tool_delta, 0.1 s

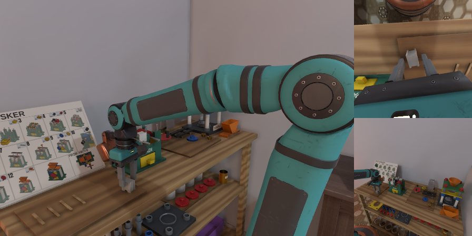R -164 414 745, 0 100 0, -50 0 -87, 45. Base. Camera 464, 0 26 97, 100 0 0

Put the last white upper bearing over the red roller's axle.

R500500500500500500460 B500500500
